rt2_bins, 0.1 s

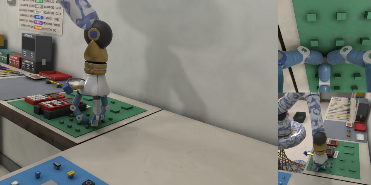R 405 -284 856, 0 -1 -100, 60 80 -1, 9, tips 0 -12 132, 11 6 133, -11 6 133. Base. Camera -83 -678 1122, 86 45 -24, 49 -86 13

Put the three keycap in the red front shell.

0 128 128 129 128 128 114 255 128 128 128 128 128 128 129 128 127 128 128 128
